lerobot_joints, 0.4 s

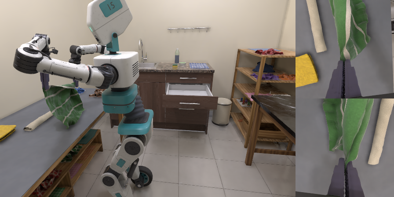R joints 110 37 -93 114 -82 90 -13, 424 -126 992, 17 -1 -99, 99 -1 17, 4. L joints 119 45 -91 110 108 -97 -24, 428 180 1071, 17 -1 -98, -98 1 -17, 3. Torso joints 321. Base. Camera -301 1058 1351, 14 -93 -35, -99 -15 -2
{"right_j1.pos": 109.7, "right_j2.pos": 36.9, "right_j3.pos": -92.9, "right_j4.pos": 114.1, "right_j5.pos": -81.7, "right_j6.pos": 90.2, "right_j7.pos": -12.6, "right_grip.pos": 3, "left_j1.pos": 119.5, "left_j2.pos": 44.8, "left_j3.pos": -91.2, "left_j4.pos": 109.8, "left_j5.pos": 107.6, "left_j6.pos": -96.6, "left_j7.pos": -24.5, "left_grip.pos": 2, "t1.pos": 320.6, "forward.pos": 0.0, "left.pos": 0.0, "turn_left.pos": 0.0}

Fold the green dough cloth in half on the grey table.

{"right_j1.pos": 106.2, "right_j2.pos": 33.5, "right_j3.pos": -95.0, "right_j4.pos": 109.1, "right_j5.pos": -85.8, "right_j6.pos": 87.5, "right_j7.pos": -14.3, "right_grip.pos": 2, "left_j1.pos": 115.6, "left_j2.pos": 45.7, "left_j3.pos": -93.1, "left_j4.pos": 106.9, "left_j5.pos": 102.7, "left_j6.pos": -94.3, "left_j7.pos": -29.0, "left_grip.pos": 1, "t1.pos": 320.6, "forward.pos": 0.0, "left.pos": 0.0, "turn_left.pos": 0.0}
